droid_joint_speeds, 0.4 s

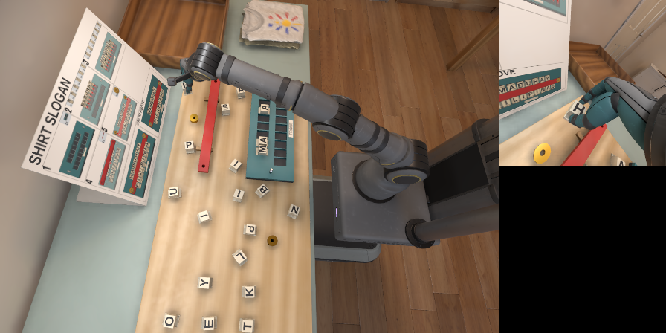R joints 5 56 -22 34 -5 61 59, 677 -196 103, 19 9 -98, 39 -92 -1, 12, tips 13 20 105, 13 53 106, 5 37 55. Torso joints 358. Base. Camera 500 303 739, -4 -38 -93, -100 -7 7

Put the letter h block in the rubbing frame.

[0.01, 0.00, 0.00, 0.00, 0.00, 0.00, 0.00, 1.00, 0.000, 0.000, 0.000, 0.000, 0.000, 0.000, 0.000, 0.000, 0.000, 0.000, -0.002, 0.168, 0.000]
